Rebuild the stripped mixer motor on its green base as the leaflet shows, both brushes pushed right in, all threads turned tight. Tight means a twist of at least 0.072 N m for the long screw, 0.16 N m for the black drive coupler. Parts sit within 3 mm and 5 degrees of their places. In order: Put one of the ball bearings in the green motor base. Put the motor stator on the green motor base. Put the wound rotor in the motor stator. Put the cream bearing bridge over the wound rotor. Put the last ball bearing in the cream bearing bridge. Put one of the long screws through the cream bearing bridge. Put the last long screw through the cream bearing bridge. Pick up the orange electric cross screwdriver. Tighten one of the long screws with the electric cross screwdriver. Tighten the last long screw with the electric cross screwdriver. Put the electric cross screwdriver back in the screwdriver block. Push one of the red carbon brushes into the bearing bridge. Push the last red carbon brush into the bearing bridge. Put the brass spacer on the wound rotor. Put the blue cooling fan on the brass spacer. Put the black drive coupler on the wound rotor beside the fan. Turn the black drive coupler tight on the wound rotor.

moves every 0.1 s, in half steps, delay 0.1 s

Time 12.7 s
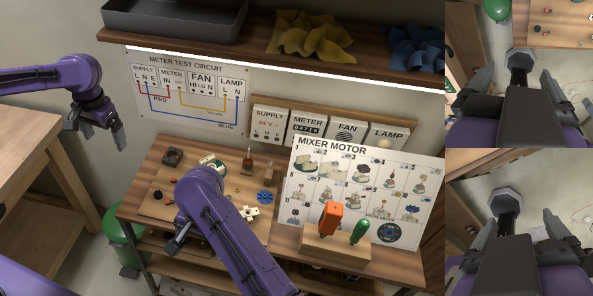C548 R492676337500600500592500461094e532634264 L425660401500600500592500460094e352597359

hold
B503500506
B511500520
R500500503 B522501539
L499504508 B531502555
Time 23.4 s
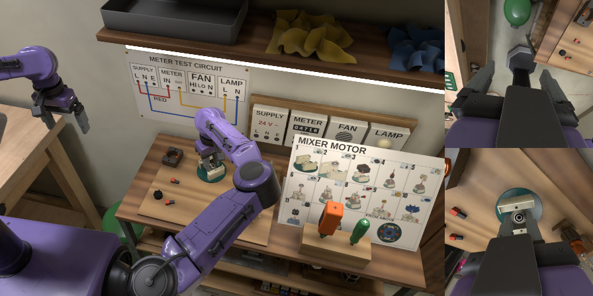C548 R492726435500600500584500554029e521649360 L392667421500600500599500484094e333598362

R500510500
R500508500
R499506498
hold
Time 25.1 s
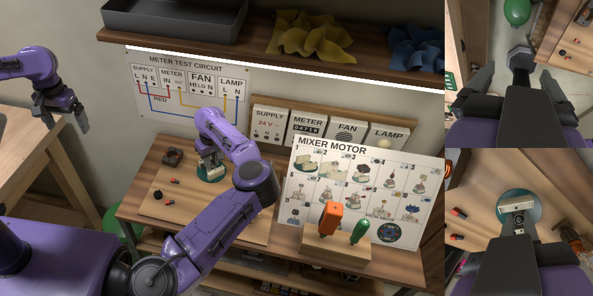C548 R492726436500600500584500554021e521648360 L392667421500600500599500484094e333598362

R498508501
hold
R500506500
hold
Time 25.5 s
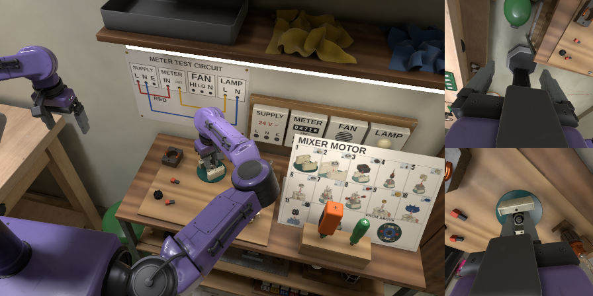C548 R492726436500600501584500554021e520649360 L392667421500600500599500484094e333598362

hold
hold
R500506500
R500508500
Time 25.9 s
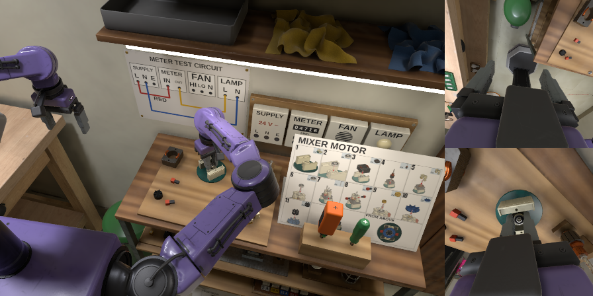C548 R492727436500600500584500554021e520649360 L392667421500600500599500484094e333598362

R500510500
R498510501
hold
hold
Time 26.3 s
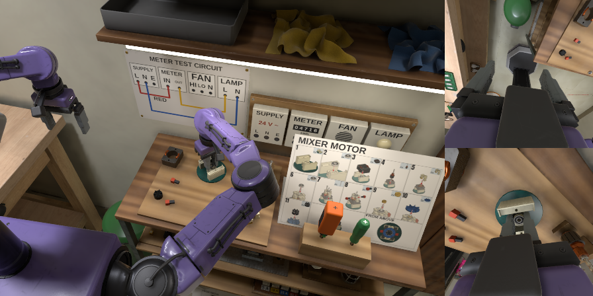C548 R492727436500600501584500554021e520649361 L392667421500600500599500484094e333598362

R500504500
R499500498
R501500497
R502500495
R502502495
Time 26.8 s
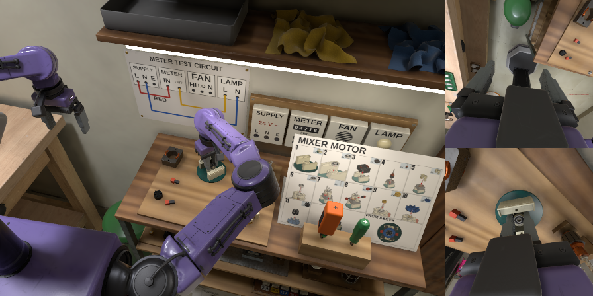C548 R492727436500600500584500554021e520649360 L392667421500600500599500484094e333598362

R502502495
hold
R501504497
R502506499
hold
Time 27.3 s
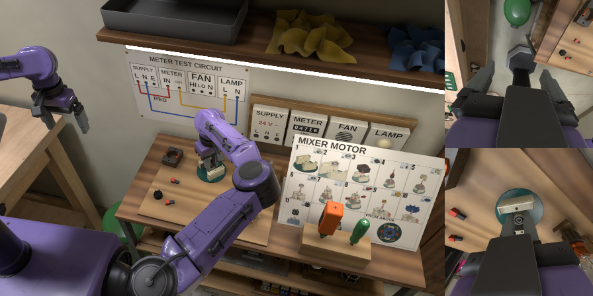C548 R492727435500600501584500554021e521649360 L392667421500600500599500484094e333598362

hold
R502504499
R502502499
R502500499
R504502498
hold
R502504499
hold
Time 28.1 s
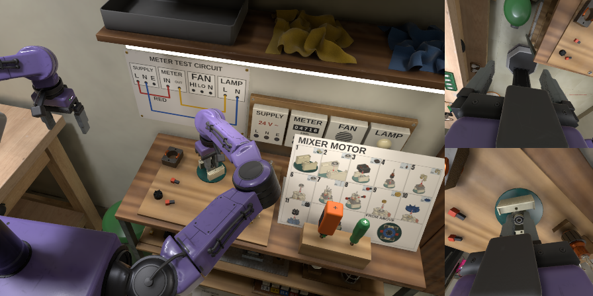C548 R492727435500600500584500554021e521649360 L392667421500600500599500484094e333598362

R500504500
hold
hold
R500502500500500500510
R500500500500500500508
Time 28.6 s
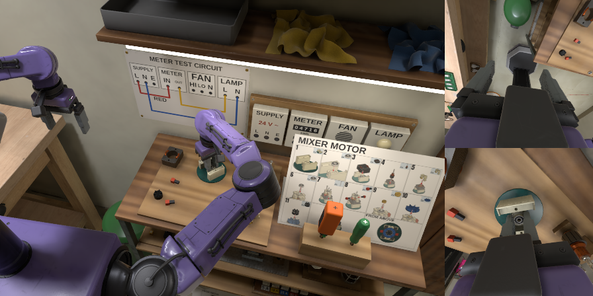C548 R492728435500600500584500554021e521649360 L392667421500600500599500484094e333598362

hold
hold
hold
R500494500
R500490500
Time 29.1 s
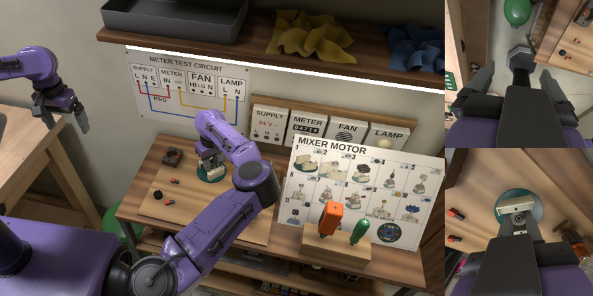C548 R492728435500600500584500554029e521649360 L392667421500600500599500484094e333598362

R500488500
hold
hold
hold
